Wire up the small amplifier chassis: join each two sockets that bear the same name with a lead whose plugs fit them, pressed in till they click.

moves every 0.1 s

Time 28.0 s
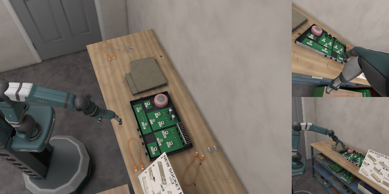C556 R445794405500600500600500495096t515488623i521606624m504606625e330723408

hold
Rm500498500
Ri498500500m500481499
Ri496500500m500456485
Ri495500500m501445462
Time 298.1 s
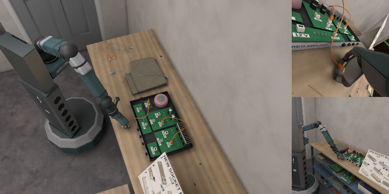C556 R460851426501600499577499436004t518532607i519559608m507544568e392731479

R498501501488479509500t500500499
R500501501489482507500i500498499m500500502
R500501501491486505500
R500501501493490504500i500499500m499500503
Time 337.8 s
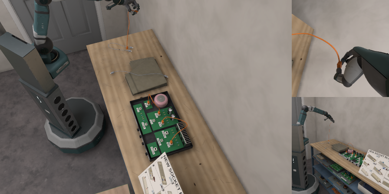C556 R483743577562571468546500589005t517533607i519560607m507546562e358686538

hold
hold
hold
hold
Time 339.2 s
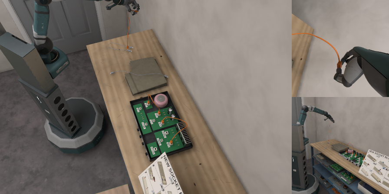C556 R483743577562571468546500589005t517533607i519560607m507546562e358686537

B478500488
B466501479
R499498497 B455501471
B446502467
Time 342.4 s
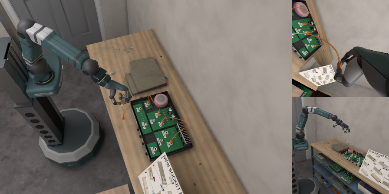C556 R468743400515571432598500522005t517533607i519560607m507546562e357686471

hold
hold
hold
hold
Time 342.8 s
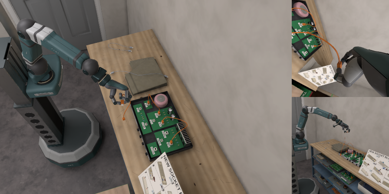C556 R468743401515571432598500522005t517533607i519560607m507546562e357686471

hold
hold
hold
hold
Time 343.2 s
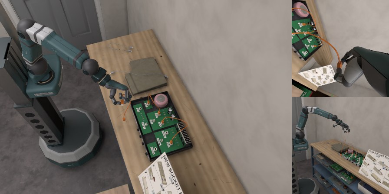C556 R468743401515571432598500522005t517533607i519560607m507546562e357686471

hold
hold
hold
hold
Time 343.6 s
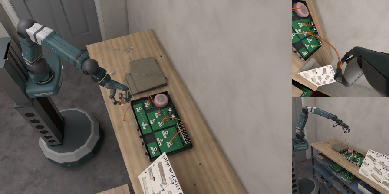C556 R468743401515571432598500522005t517533607i519560607m507546562e357686471

hold
hold
hold
hold
hold
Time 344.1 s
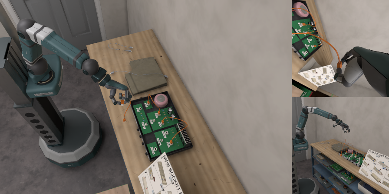C556 R468743401515571432598500522005t517533607i519560607m507546562e357686471

R500505497
R501511494500501500500
R503522488500502500500
R504532483500502500500
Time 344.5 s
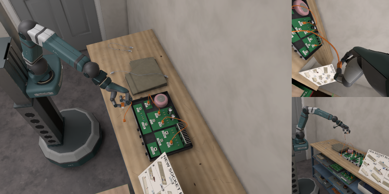C556 R468748398514571431598500521005t517533607i519560607m507546562e360687469

R507539481500502500500
R508541482500502500500
R508534486
R507526490500501500500
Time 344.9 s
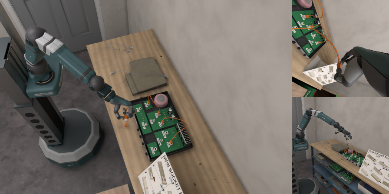C556 R471764390512572431598500518005t517533607i519560607m507546562e368692463

R506521493
R507523493501501500500
R511529490504503499500
R515536488507506497500
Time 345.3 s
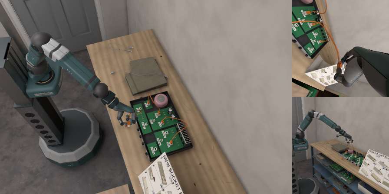C556 R474773387511572432599500516005t517533607i519560607m507546562e374697458

R517535490512509496500
R518531493515512495500t502510493i501492496m500499501
R518528495517514495500t502510494i501492497
R518528495518515495500t502509494
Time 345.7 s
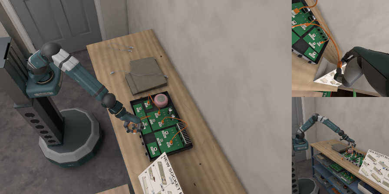C556 R482790384506586449600492497004t518533606i519560607m507545562e384707452

R518528494518515494500
R518529494517516494500t502510494i501492496
R518529495517516495500i500492497
R518529495517516495500i501492496
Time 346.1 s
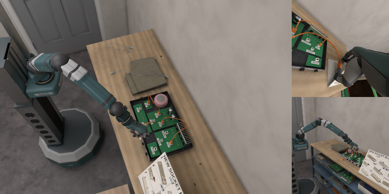C556 R490803382503596472595488471004t518533606i519560607m507545563e392719446

R517528495516516494500i501492497
R515527496514517492500
R511524497512516490500t502512492i502490495
R507520498510515488500t502514491i502488494
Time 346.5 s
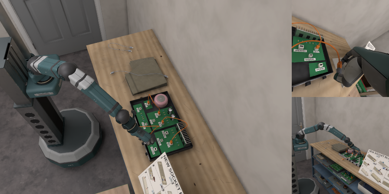C556 R497815381510599492583488446004t518533606i519560607m507545563e398731442

R505517499508513488500
R504516500507512488500t501510494i500492497m500501499
R504516500507512488500t501509494i501493497
R503517500508511488500
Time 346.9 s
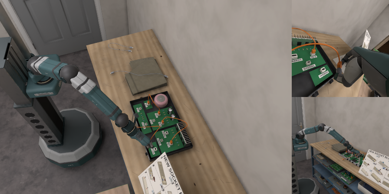C556 R499822381527596500569481430005t518533606i518560607m507546562e399734441

R504516500507511488500m500500501
R504516500508510488500
R504516500508510488500
R503516500508510487500
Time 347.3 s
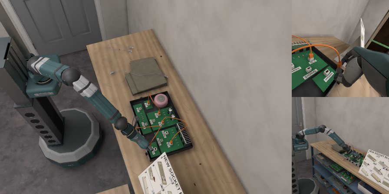C556 R502828381544590506553480417005t518533606i518560607m507546563e401739440

R503517500508510487500
R504517500509509487500
R504517500509509488500
R503515500508508489500
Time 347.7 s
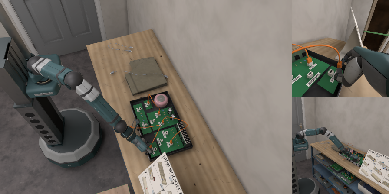C556 R504835381561579510537483409005t518533606i518560607m507546563e402745439

R502511500506506491500
R501508500504504494500
hold
R500501500
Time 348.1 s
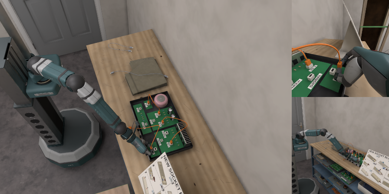C556 R505839381569572511529486405005t518533606i518560607m507546563e403749439

hold
hold
hold
hold
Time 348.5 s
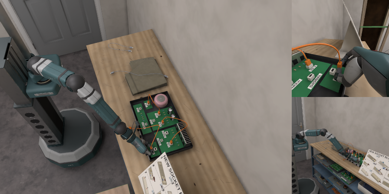C556 R505839381569572510529486405005t518533606i518560607m507546563e403749439

R500499499
hold
hold
hold
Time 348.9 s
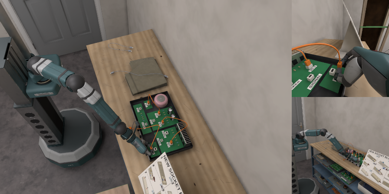C556 R505839381569572510529486405005t518533606i518560607m507546563e403749438

hold
hold
hold
hold
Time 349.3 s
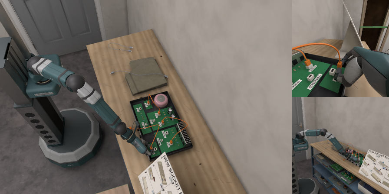C556 R505839381569572510529486405005t518533606i518560607m507546563e403749438

hold
hold
hold
hold
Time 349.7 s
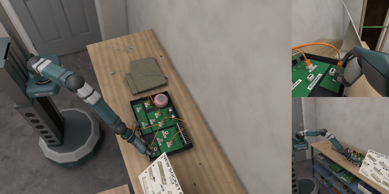C556 R505839381569572510529486405005t518533606i518560607m507546563e403749438

hold
hold
hold
hold
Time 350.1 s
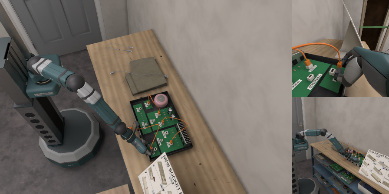C556 R505839381569572510529486405005t518533606i518560607m507546563e403749438

hold
R503501502499499499500t501511494i502491496
R508501503498498499500t501512493i502489495
R513502504497497500500
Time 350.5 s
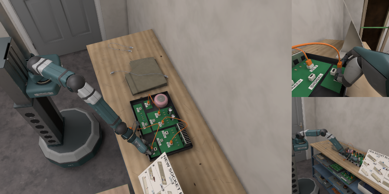C556 R507839382569572510530484406005t517533606i519560607m507546563e404750439

R515504505497497500500
R511505504498498500500
R506505502498499500500
R503503501
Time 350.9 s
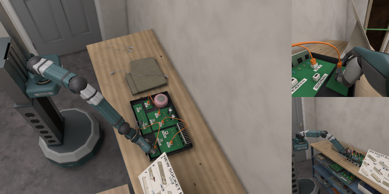C556 R511841383568572510534481408005t517533606i518560607m507546563e405755440

hold
hold
R499500500500500500500
hold
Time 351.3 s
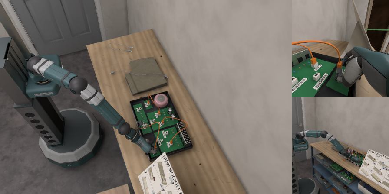C556 R511841383568572510534481408005t517533606i518560607m507546563e405756440

R500500500503501501500
R500501499505502501500
R500502499503501501500
R500503500
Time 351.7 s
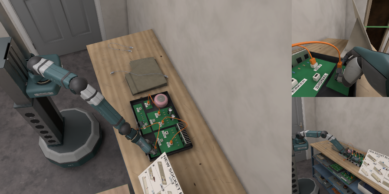C556 R511842383568573512533485407005t517533606i518560607m507546563e405756440

R500504500
R500504500
R499505500t502515490i503487493
R499506501t501518488i503484491
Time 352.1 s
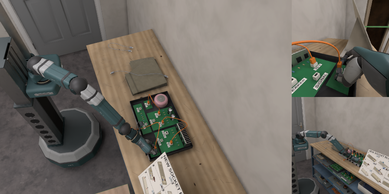C556 R511842383568573512533485407004t518533606i521560607m507546563e405757440

R499506501t502520487i503482490
R500507500t502522485i501480487
R499509500t503524484i503477485
R500507501t503524483i505476483
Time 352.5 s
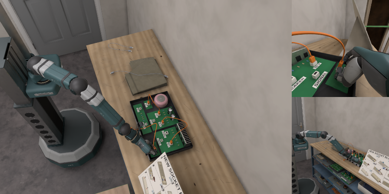C556 R511843383568573512532485407003t518535605i518560607m507546563e405758439

R500508501
R500509501t502523484
hold
Ri504477485
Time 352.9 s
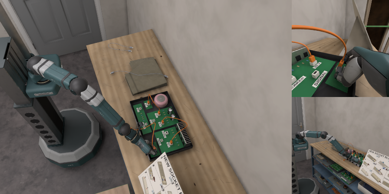C556 R511844383568572512532484407002t519536604i519559606m507546563e405758439

hold
hold
R501502501t501519488i504480488
R500496501t500517490i503482490
R499487500500500501500t500515492i503484492
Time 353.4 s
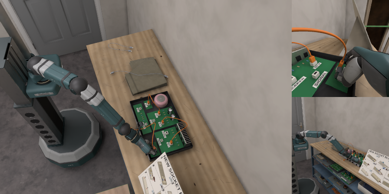C556 R511843383567573512533485407002t518536605i518560607m507546563e405757439

R498481499499499502500t500513493i503486493
R495484497497497505500t500509495i502489494m500500499
R492492496495495509500t500505497i501493496m500500498
R490494494493493513500t500503498i501494497m500500499
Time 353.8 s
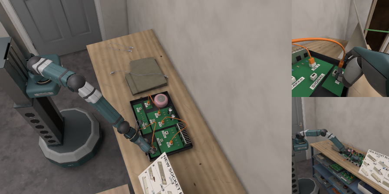C556 R508838382561578511537484409003t516535605i518560608m507546562e404750439

R487494493491491516500
R485494492491490517500
R485495492491489517500i501494497m500500501
R486495492492488517500
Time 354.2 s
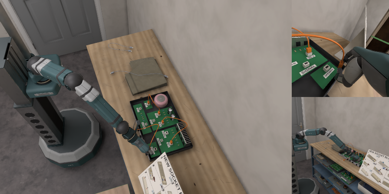C556 R501836378536593506557484419004t516534605i518560608m507546562e402745438

R485496492492487517500t501504498
R485497492491487515500
R486498493490486513500
R488500495489485511500
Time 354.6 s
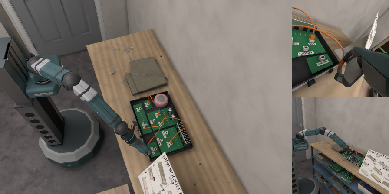C556 R494835375515599498575487435004t516534606i518560608m507546562e400743437

R489502496488485509500
R490503496487486507500
R490503496487486507500
R490503497487486507500
